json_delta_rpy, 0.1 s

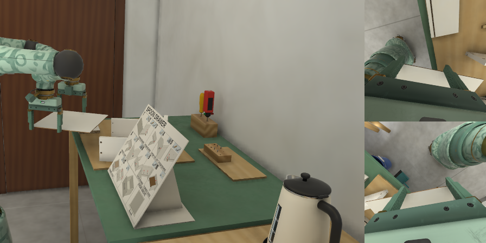R 289 -184 141, -2 -2 -100, -77 64 0, 100. L 469 30 144, 1 3 -100, 77 -64 -1, 100. Base. Camera -136 -1708 644, 55 79 -28, 83 -56 7

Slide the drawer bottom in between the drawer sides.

{}
